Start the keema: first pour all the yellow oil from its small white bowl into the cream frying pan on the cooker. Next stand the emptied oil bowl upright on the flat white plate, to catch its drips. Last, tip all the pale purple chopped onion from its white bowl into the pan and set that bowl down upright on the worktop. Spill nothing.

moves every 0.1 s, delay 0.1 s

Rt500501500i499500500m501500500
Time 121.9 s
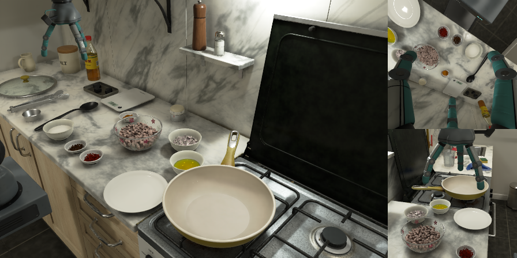C530 R399581516500600500428500569142t500418647i571541647m429541647e353533454

R505503498500502500500t500505500i496498500m504498500
R512508495499504499500
R522515491499507499500t500504500i496498500m504498500
R533522487498511498500t500503501i496497502m504497502
R543528484498514497500t500515503i480488504m520488504
R551533481497517496500t500506501i491495502m509495502
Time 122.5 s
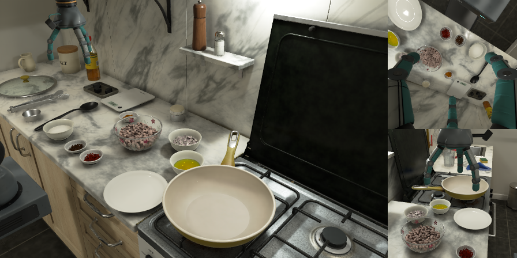C530 R404585514501600499432501573136t500424647i565538647m435538647e354533455

R556535479497519496500t500516502i478487502m522487502
R559536478497520496500t500492497i511506496m489506496
R560537477497520495500
R561537477497520495500
R561537477497520494500t500496499
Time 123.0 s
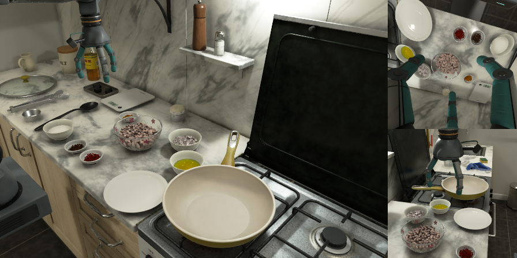C530 R428600505505600494454507589126t500427647i561535648m439535648e365536460

R561537477498520494500
R560537477498520494500i501501500m499501500
R560537478498519494500
R559538478498519494500
R559539478498519493500
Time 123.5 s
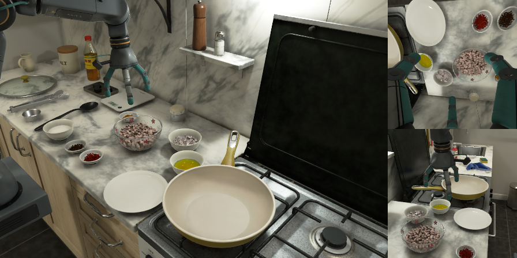C530 R449613497509599490477512597134t500425646i565537646m435537646e377539463

R558540477498520493500
R557541477499520493500
R555543478499520493500
R554545478499519493500
R550546479499518493500
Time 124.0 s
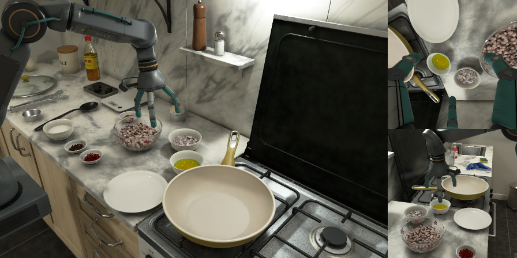C530 R473630488514598484507515599134t500425646i565538646m435538646e397550467

R545545480499517493500
R536541483500515493500
R527534487500512494500
R517524491500508496500
hold
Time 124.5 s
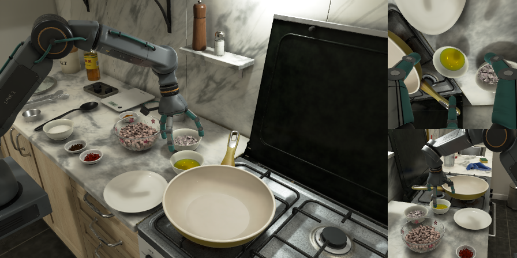C530 R488645482517597480527515595134t500425646i565538646m435538646e408558468

R503506497500502499500
hold
hold
hold
hold
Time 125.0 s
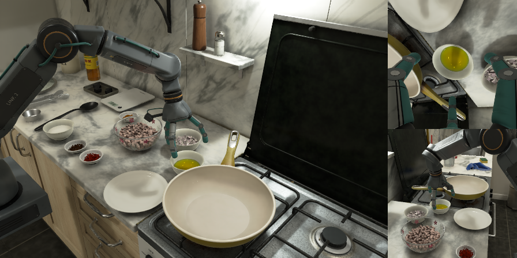C530 R490649480518596480531514594134t500425646i565538646m435538646e410560468

hold
hold
R499498500
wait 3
R500500499
R502505498
R504512495
R506521493
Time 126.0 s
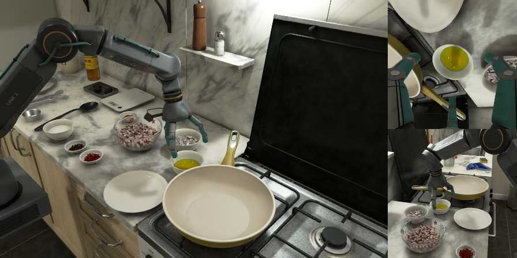C530 R490649480518596480531514594134t500425646i565538646m435538646e410560468

R507528492
R507532492
R506532492500500499500
R505528493
R504522494
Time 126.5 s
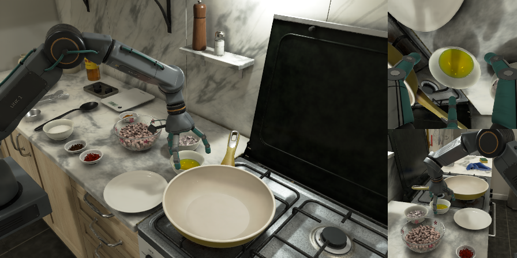C530 R493659478518596480531514594134t500425646i565538646m435538646e414564468

R502515496
hold
R500502499
hold
hold
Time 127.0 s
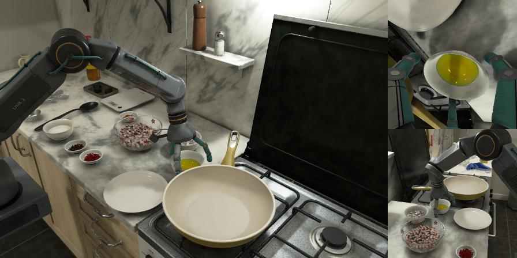C530 R494665476519596480531514594134t500425646i565538646m435538646e417567468

Rt500506500i495497500m505497500
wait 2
Rt500502500i496498500m504498500
Rt500501500i496498500m504498500
Rt500502500i496497500m504497500
Rt500503500i496497500m504497500
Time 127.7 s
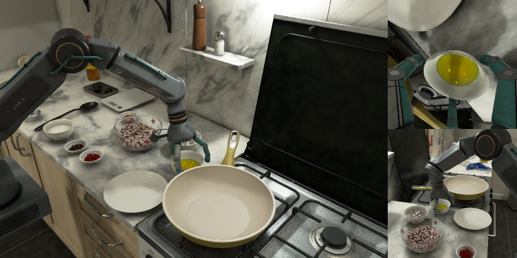C530 R494665476519596480531514594117t500432647i557533647m443533647e417567468

Rt500504500i496497500m504497500
Ri495498500m505498500
Rt500503500i495498500m505498500
Rt500503500i495498500m501500500
Rt500504500i499500500
Rt500504500
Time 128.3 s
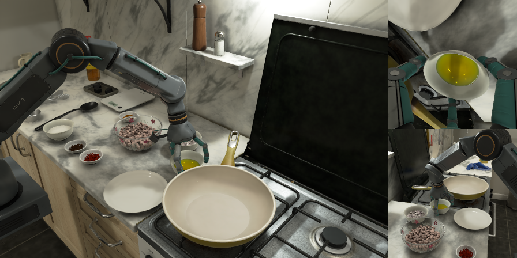C530 R494665476519596480531514594107t500438646i552530646m447531646e417567468

Rt500504500
Rt500504500
Rt500501501i495497501m505497501
Rt500505501i489493501m511493501
Rt500510500i484490500m517490500
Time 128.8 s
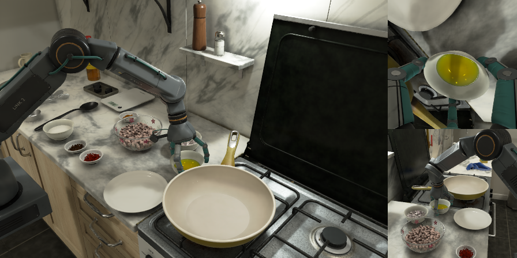C530 R494665476519596480531514594105t500441647i552530646m446531646e417567468

R500494499t500512500i484491499
R500486499
R500473498
R501460496500501500500
R503448490500504500500
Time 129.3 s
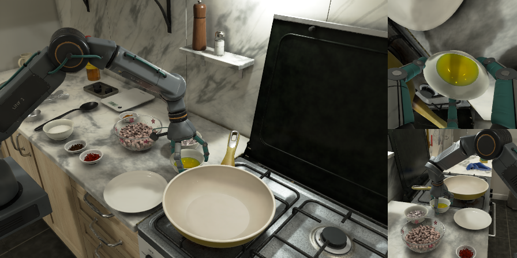C530 R494663476519596480531514594101t500441647i550529647m449530647e416566467

R506440482500509500500
R509439472500515500500
R512445464500520500500
R514457458501524501500
R515469455503525502500
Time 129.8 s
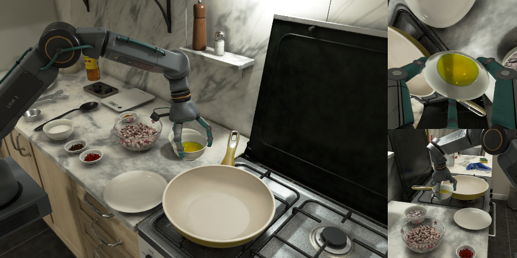C530 R497642469516596477543514589101t500441647i550529647m449530647e413562463

R515481454506526503500
R515490453509525503500
R516497454510523503500
R515503455511521502500
R514507459509517502500
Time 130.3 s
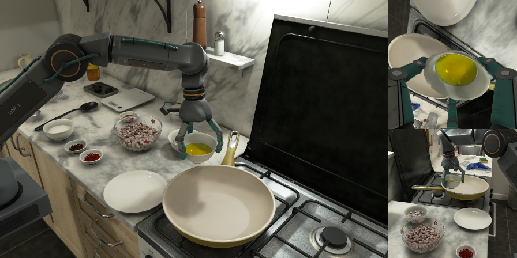C530 R503635450504598483571509570101t500441647i550529647m449530647e423570451

R512509464506512501500
R509508474504507501500
R505505484502504500500
Ri485490499m514490500
hold
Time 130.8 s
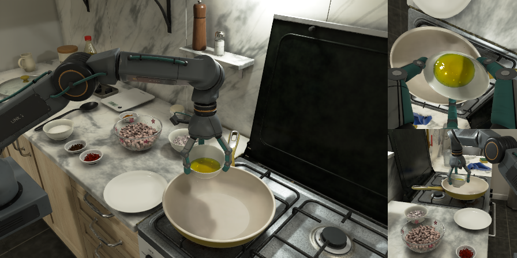C530 R507638439501599490580505560101t500441647i550529647m449530647e428577445

hold
R499499500
hold
hold
hold
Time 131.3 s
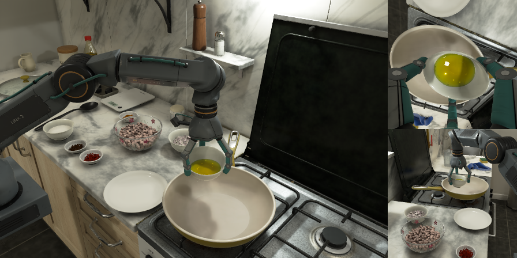C530 R508638438501599490580505559101t500441647i550529647m449529647e428577445

R499498500503501500500
R500497500506502500500
R501497499512503501500
R503497499516505501500
R503498498519505501500
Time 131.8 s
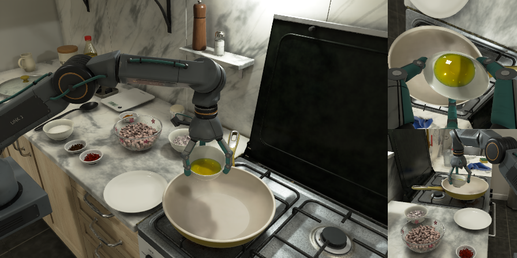C530 R508638439501600495581502558101t500441647i550529647m449529647e428578443

R504497496521506501500
R503498496521506501500
R503498496521506500500
R503498496520506500500
R503498495519506500500
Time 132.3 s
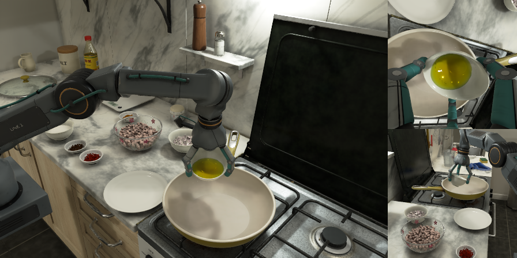C530 R509638438500598521586490550101t500441647i550529647m449529647e432584434

R503498494519506499500
R502499494519506499500
R501498494519506498500
R501499494519506499500
R501499493518506498500t500511500i486490499
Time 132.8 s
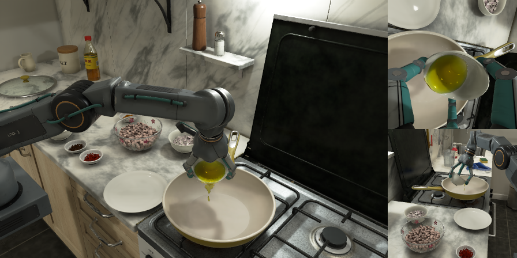C530 R511638437504588547589476538101t500441647i550529647m449529647e432588424

R501499493518505498500
R501499493518505498500
R501499493518505497500
R501499492518506497500
R500498492518506497500
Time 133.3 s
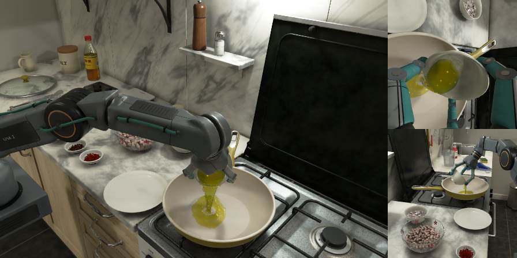C530 R512638435509574566591467525101t500441647i550529647m449529647e431589417

R500498491518506497500
R500499492519506496500
R500499491519506496500
R499499491520506495500
R498499490521506495500i487489499
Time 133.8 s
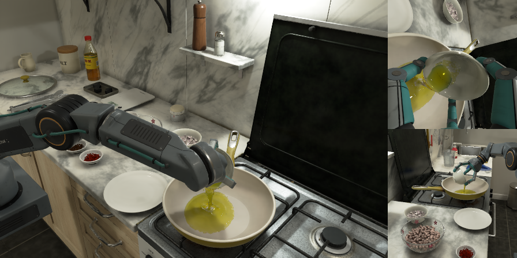C530 R512637432517558580591459510101t500441647i550529647m449529647e429590411

R498499490522507494500
R498499489523508494500
R498498489523508493500
R497498488523508492500
R496498489522507492500
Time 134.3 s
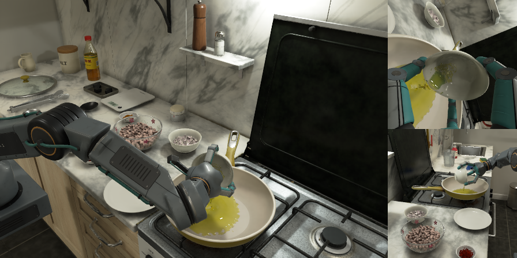C530 R512636428529531591587453489101t500441647i550528647m449529647e427592405

R496499490520506492500
R497499492517505493500
R497499494513505495500
R498499495510504496500
hold
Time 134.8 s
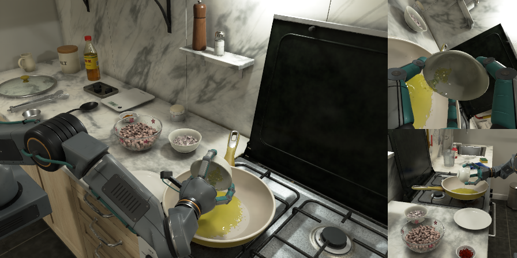C530 R512635425538504592581450469101t500440647i550528647m449529647e427596400

hold
hold
hold
hold
hold
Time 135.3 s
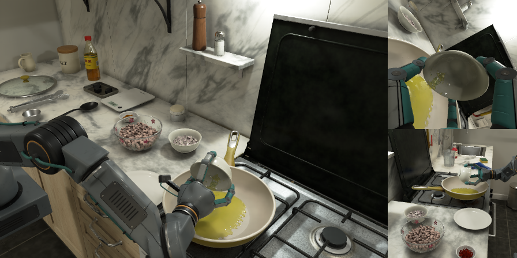C530 R512635424540499592579450465101t500440647i550528647m449529647e427597400

R499498502
R498498502
Rm513490500
R499499502
hold
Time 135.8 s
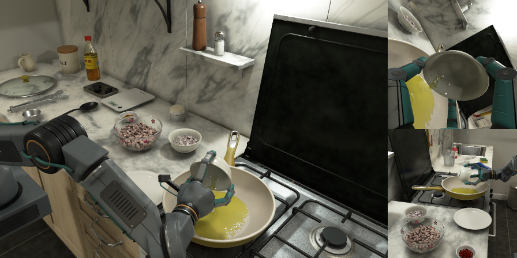C530 R511635424540499592579450465101t500440647i550528647m449528647e426597400

hold
hold
hold
hold
R499498502498499501500
